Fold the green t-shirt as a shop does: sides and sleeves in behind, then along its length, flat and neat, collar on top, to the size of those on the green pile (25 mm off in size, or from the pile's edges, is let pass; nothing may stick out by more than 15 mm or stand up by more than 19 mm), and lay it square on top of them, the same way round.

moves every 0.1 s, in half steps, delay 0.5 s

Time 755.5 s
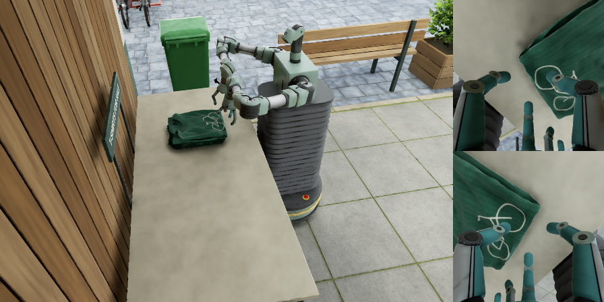C541 R481794705481598497597519517071t500456647i538522647m462522647e488728776 L490794660481598496403481484071t500543647i538478647m462478647e521732595

R443446508499500512500t500496500i504502500m497502500 L447446474497500512500t500504500i503498500m497498500
R437448507499500512500t500493500i506503500m494504500 L443450471499500510500t500507500i506496500m494496500
R435452507499500510500t500497500i503502500m496502500 L439452469499500510500t500504500i504498500m496498500
R433456507499500510500t500494500i506503500m494503500 L437456469499500510500t500506500i506497500m494497500
R431460508499500510500t500497500i503502500m497502500 L435460469499500510500i504498500
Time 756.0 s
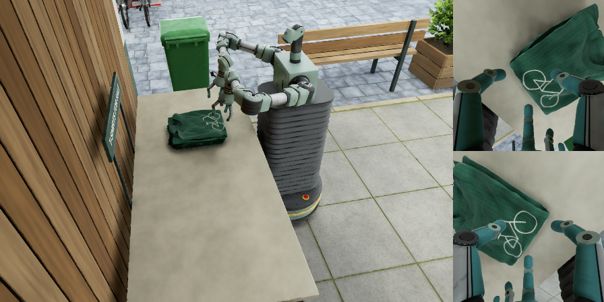C541 R473783706474596495595527516085t500449647i544526647m456525647e490722779 L483782657474596495405473484085t500551647i544475647m456475647e523725594

R431464508499500510500t500494500i505503500m495503500 L435464469499500510500t500505500i505497500m495497500
R431468508499500510500t500497500i502502500m498501500 L435468471499500510500t500503500i503499500
R433472507499500508500t500495500i505503500m495502500 L439472471497500510500t500504500i504498500m496498500
R437476505499500508500t500498500i503501500m498501500 L441476473497500508500
R441478505497500508500t500496500i504502500m496502500 L446478476499500508500t500504500i503498500m497498500
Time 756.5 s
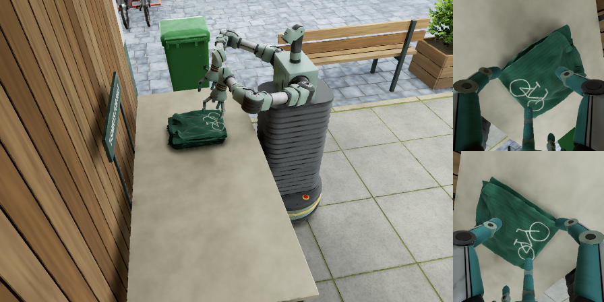C541 R460773708467594494593533516102t500441647i551529647m449529647e492719780 L470773651468594494407467484102t500559647i551470647m449470647e524723594

R449480504 L452482478499500506500i502498499m498499499
R465486504 L468488484
R482490502500500504500
hold
hold
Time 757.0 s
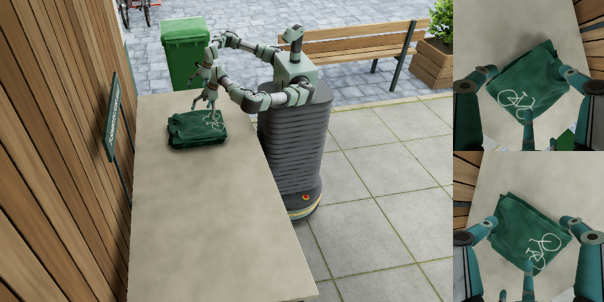C541 R446768709462592494591538516113t500435647i556532647m444532647e491720779 L457768645462592493409462485114t500565647i556468647m444468647e523724595

hold
hold
R504498504t500501500 L489498505502500502500t500499500i500501500
R503498506t500502500 L475498509502500504500i499501500m501500500
R503496510t500501500i499500500m501500500 L460500514503500506500
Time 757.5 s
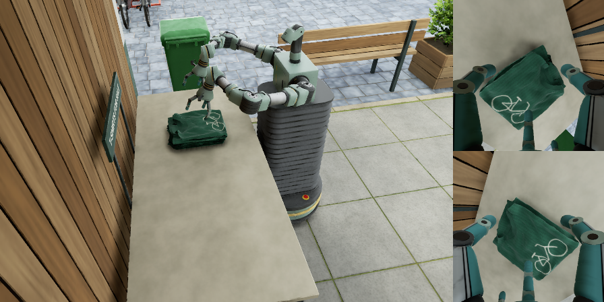C541 R440766710460591493590541516118t500433647i558533647m442533647e490721778 L452766643461592493410460485118t500567647i558466646m442467646e522725596

R503496510t500502500i498499500m502499500 L452502517503500506500t500499500m502501501
R505494513t500505501i494497501m506497501 L446506518505502509500t500495500i494504501m506504501
R504494515t500502500i498499500m502499500 L441510520507502509500t500497500i498501500m502501500
R506494515t500504500i494497500m506497500 L439512519507502511500t500495501i492504501m507504501
R506494517t500511500i485491500m515491500 L437516519507502511500t500499500i499500500m500500499
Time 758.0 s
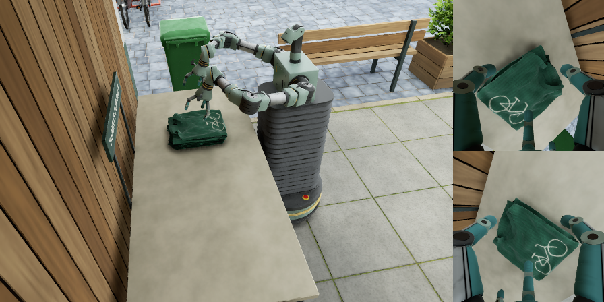C541 R440766710460591493590541516117t500434647i558533647m442533647e491721779 L449766644459591494410459484117t500566647i558467646m443467646e521725597

R506494517t500500499i498499500m502499500 L435520519507502511500t500498500i494503500m505503500
R506494519t500507500i491494500m509495500 L435524519507502511500t500500499i501500499m499499499
R506494519t500496499i507504499m493504499 L435528519509502511500t500499500i497502500m503502500
R506494519t500499500i504502499m496503499 L438532517509502513500t500501500i501500500m499500500
R504494519m494503499 L440536515509502513500t500499500i501499500m499500500
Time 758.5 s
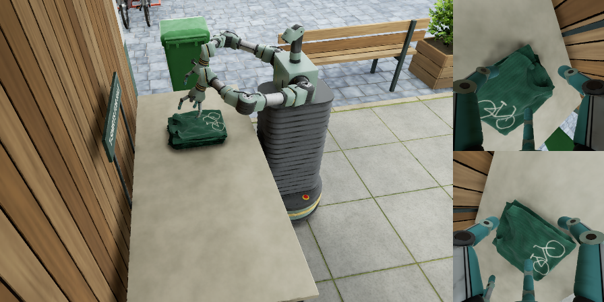C541 R441766713460591493590541516105t500439647i552530647m448530647e491721781 L437768647455589498412455484105t500562647i552470647m448470647e517730603

R504494519t500501500i501501499m499501499 L444540514509502513500i500500499m501500500
R506494519t500501500 L449542510509502513500t500497500i500500499m501500500
R506494519t500502500 L453542509509502513500t500499500i499500500m501500500
R506494519t500506500i495497500m505497500 L457542505509502513500t500495500i494503501m505503500
R506494519t500503500i498499500m502498500 L461542506509502513500t500498500i499501501m501501500
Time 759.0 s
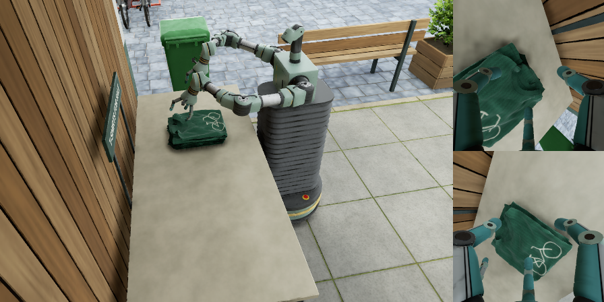C541 R441765716460591493590541516100t500441647i550529647m450529647e492721784 L424774651449586503415450482102t500561647i550471647m449471647e512737610

R506494519t500504500i493496500m507495500 L468544502509502511500t500496500i495503500m505503500
R506494517t500499500i499499500m501499500 L472544501509502509500t500501500i502499500m498499500
R504494515t500501500i495497500m505497500 L476546499511502509500t500501500
R504494515i501500500m499501500 L480548498511504509500
R505494513 L484550496511504507500
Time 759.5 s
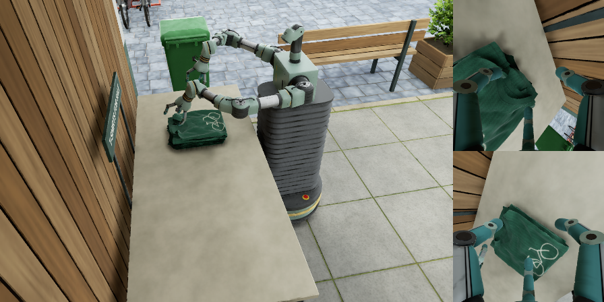C541 R442765720460591493590541516095t500445647i548528646m452528646e494721788 L413782654442581509419445480096t500557647i548472647m452472647e510745616

R505494513t500501500 L488548497511504507500
R505496511 L490544497511502507500
R505496509 L494540497509502505500
L498526498
R504496502
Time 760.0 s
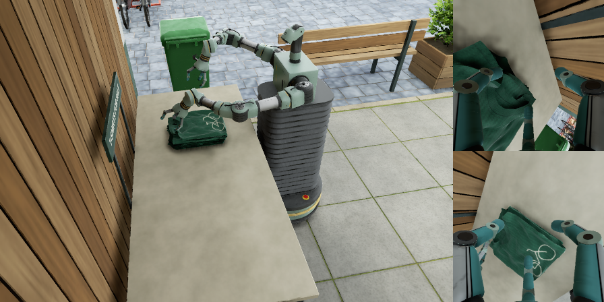C541 R442764724460591493590541516088t500447647i544525646m456525646e495721791 L407792654438577515422441478097t500557647i549472647m451472647e509752619

hold
hold
hold
hold
hold
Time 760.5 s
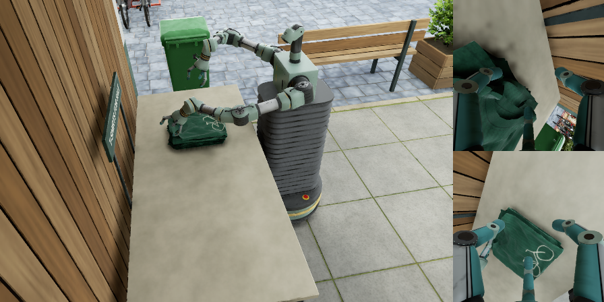C541 R442764726460591493590541516089t500447647i546526646m454526646e496722793 L405800654436574521424440476098t500557647i549472647m451471647e510759619

R504496496 L506496499
L506494499
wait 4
L504502498
L504510498
L506518499
L506524499
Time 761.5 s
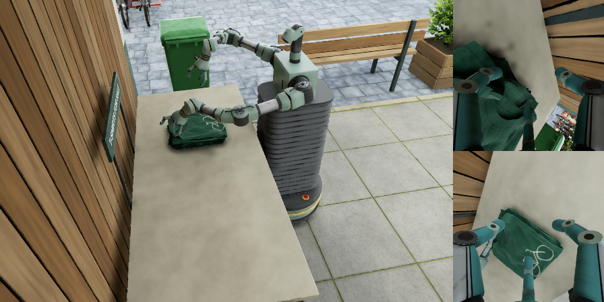C541 R443764726460591493590541516089t500447647i546526646m454526646e496721793 L405800654436574521424440476098t500557647i549472647m451471647e510759619

L506526499
L504528498
L504524500
L504520500
L504512502
L504506504
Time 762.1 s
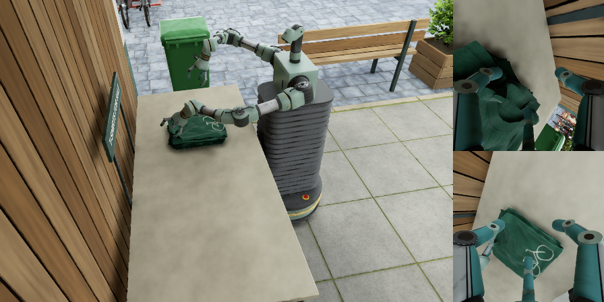C541 R443763726460591493590541516089t500447647i546526646m454526646e496721793 L405803654436574521424440476098t500557647i549472647m451471647e511761619

L503500506
L503498508
L503498508i501499500
L503498510
L503496510
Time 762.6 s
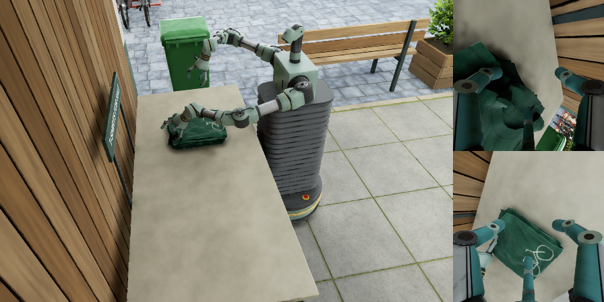C541 R443763726460591493590541516089t500447647i546526646m454526646e496721793 L405808654436574521424440476098t500557647i549472647m451471647e511763620

L503496512
L503496512
L502498514
L500498514
L500496514i499499500
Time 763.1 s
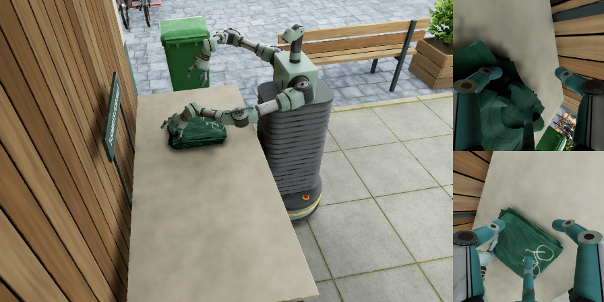C541 R443764726460591493590541516089t500447647i546526646m454526646e496721793 L405808656436574521424440476098t500557647i550472647m451471647e510763622

L500496514
L503496512
L503496512i498499500
L503496512
L503496512
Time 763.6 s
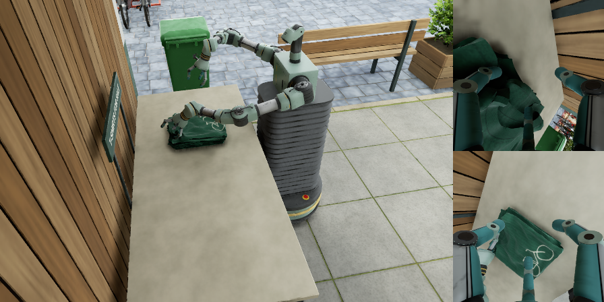C541 R443764726460591493590541516089t500447647i546526646m454526646e496721793 L404808658436574521424440476099t500557647i551472647m451471647e510763624

L503498510i498499500
L503498508
L503496506i497499500
L504486504
L504476502
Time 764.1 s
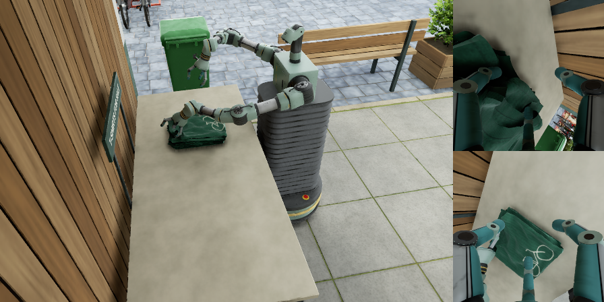C541 R443763726460591493590541516089t500447647i546526646m454526646e496721793 L404808661436574521424440476099t500557647i550471647m451471647e509763626

L504464502
L502458500i498500500
L502454498i499501500
L504454498i501501500
L504456500
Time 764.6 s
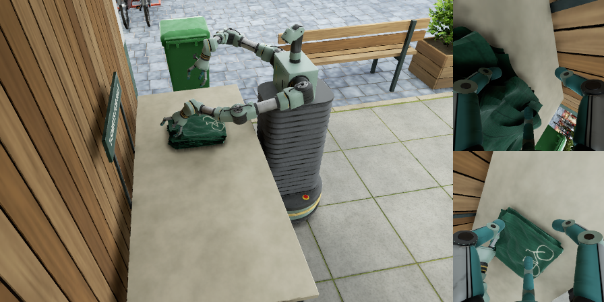C541 R443764726460591493590541516089t500447647i546526646m454526646e496721793 L403808663436574521424440476098t500557647i549471646m451471647e509763628

L504460502
L503468506i501500500
L502476514
L501480526
L501482540
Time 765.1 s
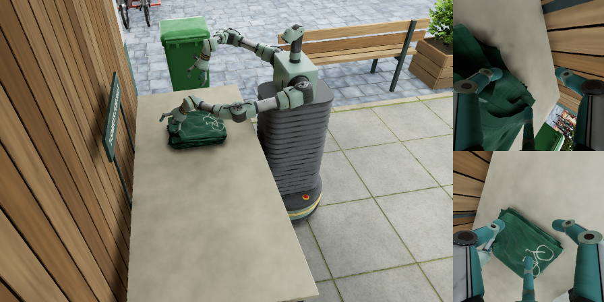C541 R443764726460591493590541516089t500447647i546526646m454526646e496721793 L403800663436574521424440476098t500557647i548471647m451471647e508759628

L500484552
L499488558
L499492562
L499494558
L500498552
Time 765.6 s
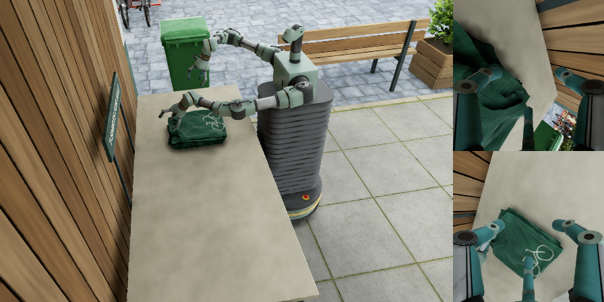C541 R443764726460591493590541516089t500447647i546526646m454526646e496721793 L402795666436574521424440476098t500557647i549471647m451471647e507756629

L503502547
L503506543
L506510539
L506512535
L507514531
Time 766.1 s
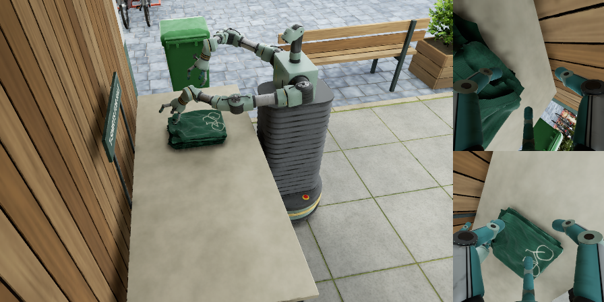C541 R443764726460591493590541516089t500447647i546526646m454526646e496721793 L401794677436574521424440476098t500557647i549471647m451471647e506754639

L507514527
L507514523
hold
hold
hold
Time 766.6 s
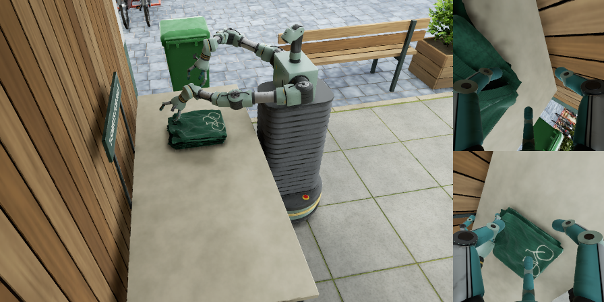C541 R443764726460591493590541516089t500447647i546526646m454526646e496721792 L400796686436574521424440476098t500557647i549471647m451471647e506753649

hold
hold
hold
L510504499
L510512499
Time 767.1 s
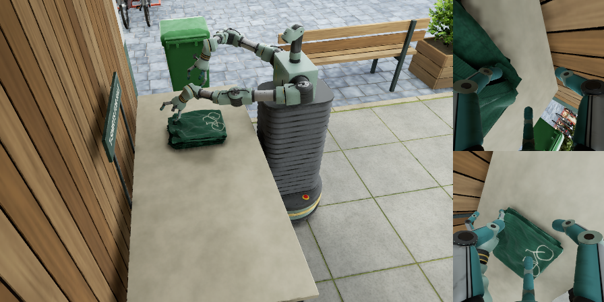C541 R443764726460591493590541516089t500447647i546526646m454526646e496721792 L400799690436574521424440476098t500557647i549471647m451471647e506753656

L510520497
L510526497
L510530497
L510532497
L510528497
L512524497
L511514495
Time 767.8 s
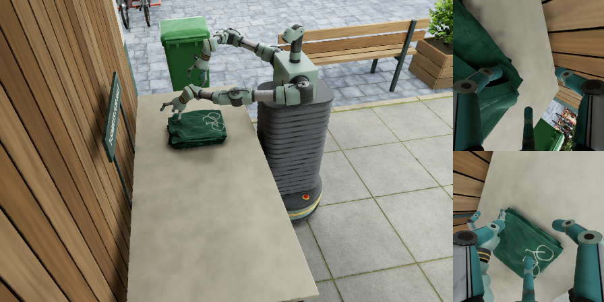C541 R443764726460591493590541516089t500447647i546526646m454526646e496721792 L400800690436574521424440476098t500557647i549471647m451471647e506753657

L511508493
L511502491i501499500
L511496489e500510466
L512496485i502498500
L514498483
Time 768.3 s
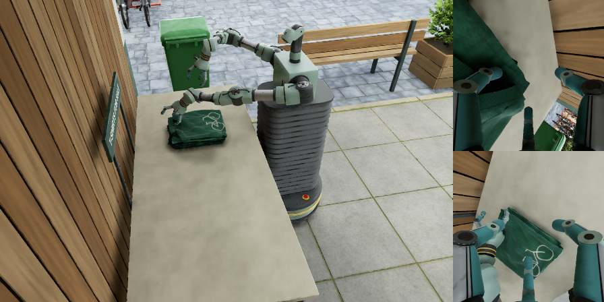C541 R443764726460591493590541516089t500447647i546526646m454526646e496721792 L400807690436573521424440476098t500557647i549472647m451471647e507755662

L514500485
L512500483i503498500
L510496485
L510496483i504498500
L512496483i504498500
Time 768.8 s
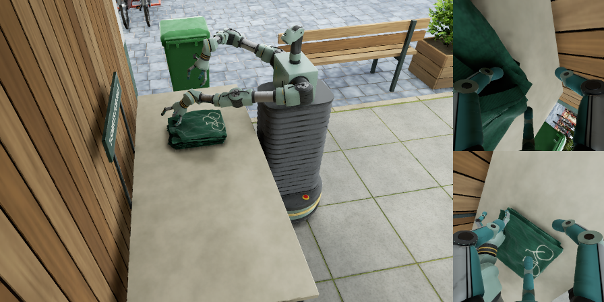C541 R443763726460591493590541516089t500447647i546526646m454526646e496722792 L400808689436574521424440476097t500557647i548472646m451471647e507757659

L512496481
L510496483i504498500
L510496483
L510496485i504498500
L510496485
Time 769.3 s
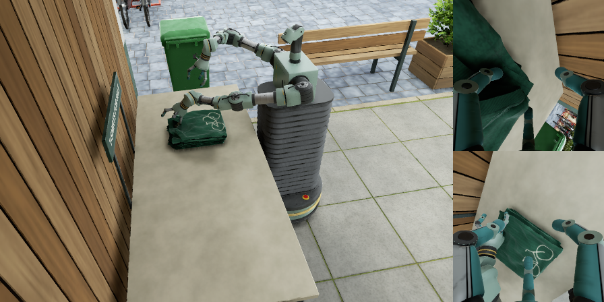C541 R443764726460591493590541516089t500447647i546526646m454526646e496722792 L401808686436574521424440476097t500557647i548472647m451471647e506759653

L510496487
L510496487
L509496489
L509494491
R502498496 L507482493i502499500
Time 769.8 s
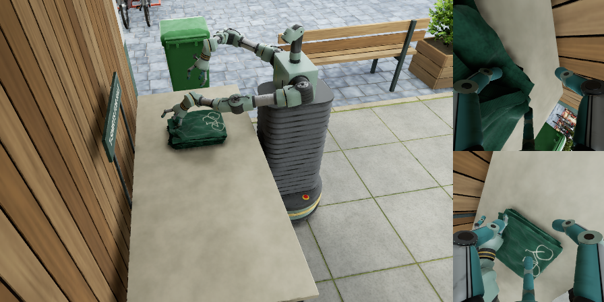C541 R443764726460591493590541516089t500447647i546526646m454526646e496721792 L401808683436574521424440476098t500557647i549471647m451471647e506760648

R501498494t500499500i501501500 L507466495i501500500
R499500490 L506450497
R497500488m499501500 L506442497i499501500
R496500485t500499500 L506438497i498501500
R496500483t500498500i501501500m498501500 L506438497
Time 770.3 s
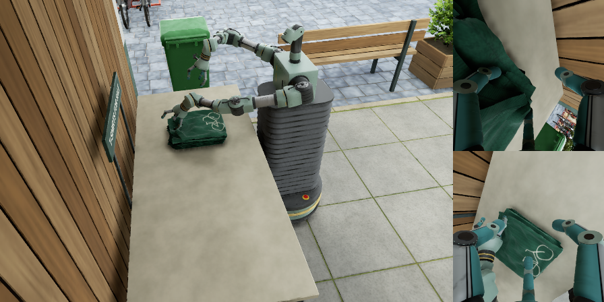C541 R443764726460591493590541516089t500447647i546526646m454526646e496721792 L402808681436574521424440476099t500557647i551470647m451471647e507761645

R494500483500500502500 L509442495498500500500
R494502483t500498500i502501500m498501500 L511444489494498497500
R494502481 L518450480491498495500
R494502481i502501500m498501500 L528452469489496493500t500501500m499500500
R494502479t500499500 L539456456487496490500
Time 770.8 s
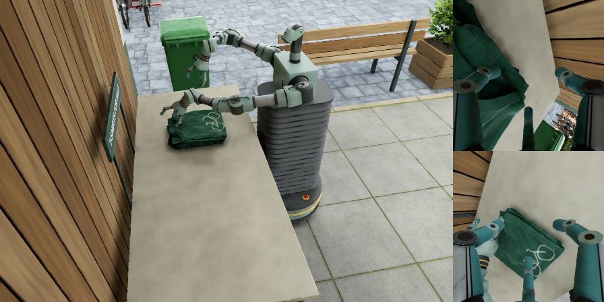C541 R442764724460591493590541516091t500447647i546527646m454527646e495722791 L402800681436574521424440476099t500557647i551471647m451471647e506757643

R492502479500500502500t500498500i502501500m498501500 L549460443485496490500i501499500m499499500
R492502479 L558462432483496490500t500501500m499499500
R493502477t500498500i502501500m498501500 L565464425483496490500m499499500e511476421
R493502477 L571466422483494488500t500501500e515478421
R492502479500500502500t500498500i502501500 L573466422483494488500t500502500i501499500m499499500e519476424
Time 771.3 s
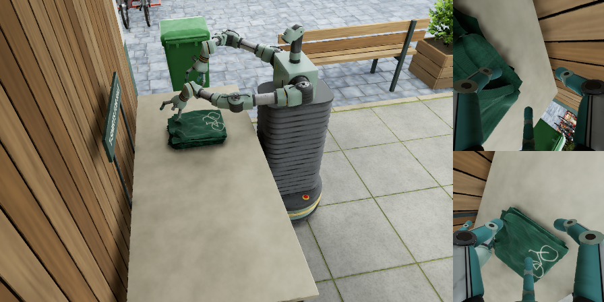C541 R440765721459591493590541516095t500444647i548528646m452528646e494722788 L403790678437576517423441477099t500557647i550471647m450471647e505751640

R492502479 L573466428485494488500t500501500e520474430
R492502479t500498500i502501500m498501500 L570466433485496488500t500502500i501499500m498499500
R492504479500500502500 L567466441487496488500t500501500
R492504481 L564464447491498489500t500501500i502499500
R492502481t500499500 L561466455493498489500t500501500
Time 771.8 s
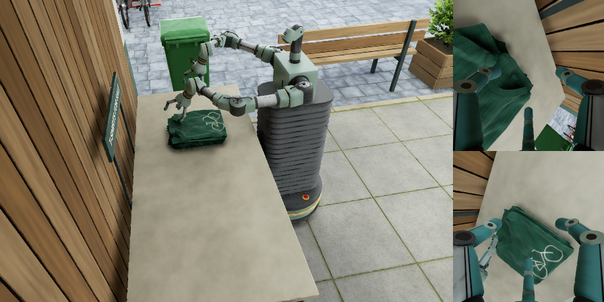C541 R438766717459591493589542516100t500442647i550529646m450529646e492723784 L413783666442581507420444481101t500559647i551471647m449471647e507748625

R494502481t500498500i501501500m499501500 L561466459495498489500m499499500
R494502483500500502500 L558468464495498489500t500501500
R496502485i502501500m498501500 L556470466495500489500t500501500m499499500
R496500485 L554472472495500491500
R495500487t500499500 L549474475497500492500t500501500i501500500m499500500
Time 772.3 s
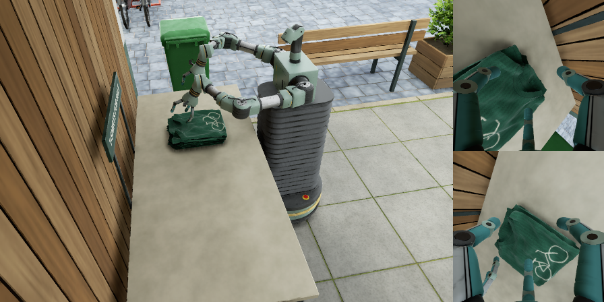C541 R436767713458590493589543515104t500440647i552530646m448530646e491724781 L427777652448585498416448483105t500560647i552470647m448470647e512742611

R495500487 L545476479497498494500
R497500490 L540480482497498494500
L530484487
hold
hold
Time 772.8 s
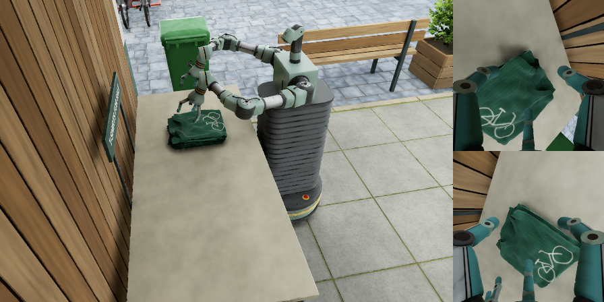C541 R434768710457590493589543515108t500438647i553531646m446531646e489724778 L438772645453588494413453485107t500562647i553469647m447469647e516736603

hold
hold
hold
hold
L502498500
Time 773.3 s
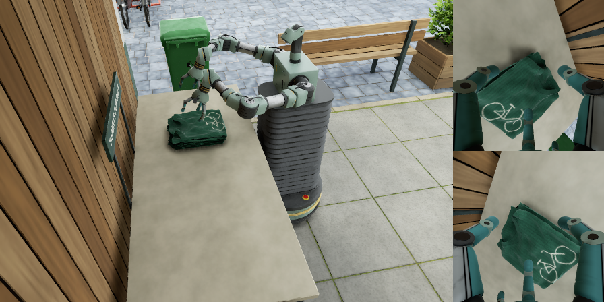C541 R433768708457590493589544515109t500437647i554531646m446531646e489725776 L444769642456590492412456485108t500562647i554469647m446469647e519732598

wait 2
R506500501496500500500 L504500500504502500500
R508504501492498499500t500501500 L508504499508502501500
R512508503488498499500 L512508497514504504500
R512512503484496498500i499500500m501500500 L514512498516504504500t500499500
R514514504482496498500 L514514498518504504500i499500500m501500500
R514514504480496498500i499499500m501499500 L514514498520504504500i501500500m500500499
R516516504478494498500t500505500i494496501m506496501 L516516498522504504500t500496500i495503500m505503500
R515518506478494498500t500500499i499499500m501499500 L516518498522506504500t500499500i498501500m501501500
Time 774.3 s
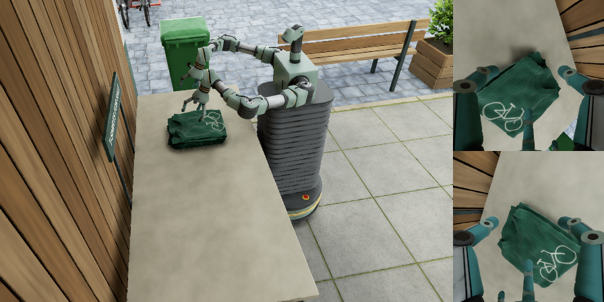C541 R433769708457590491589544515109t500437647i554531646m446531646e489725776 L445769642457590494411456484108t500562647i554469647m446469647e519733598

R516518504476494497500t500504500i495497500m505497500 L518518498524506505500t500496500i495503500m506503501
R515520506474494497500t500498500i501500500m499500500 L519520496524506505500t500500499i500499500m499500500
R518522504472494497500t500501500i501501500m499501500 L519522496525506507500t500498500i496502500m504502500
R515524506472494497500i501501500m499501500 L517524496527506507500t500502500i500500499m499500500
R515524506472494497500 L517524496527506507500t500500501i501500499m499499499
